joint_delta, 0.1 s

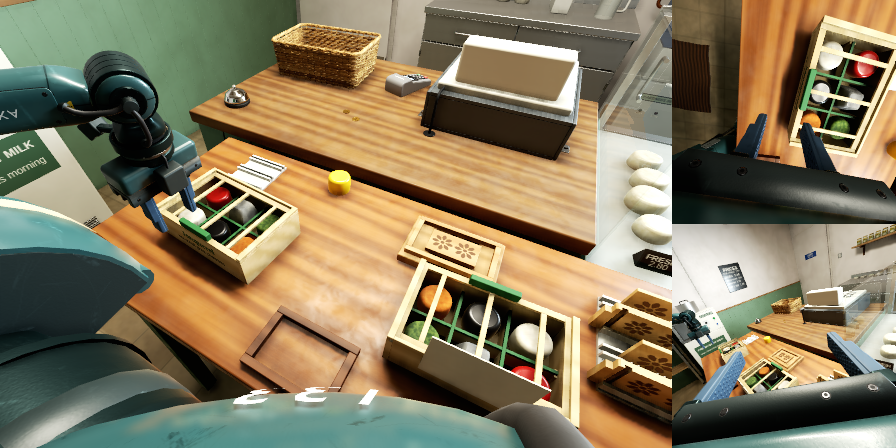R joints -3 38 47 120 -66 79 -36, 379 -344 1209, 63 78 -7, 77 -63 -5, 110. L joints 60 102 -64 126 -94 86 112, 294 449 1039, 1 12 -99, 100 -7 0, 45. Torso joints 470. Base. Head 30 46. Camera 99 40 1399, 60 35 -72, 50 -87 0

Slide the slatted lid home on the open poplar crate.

R500499499500499500499500 L533532496573524520540504 B500500500
